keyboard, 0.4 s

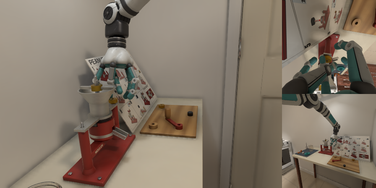R -88 169 622, -6 97 -25, 48 -19 -85, 48, tips 0 26 130, 35 -12 147, 28 38 147, -22 -5 148, -45 -14 147. Base. Camera 320, -2 27 96, 100 6 0

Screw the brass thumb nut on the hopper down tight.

> a23 r1 s10 z2
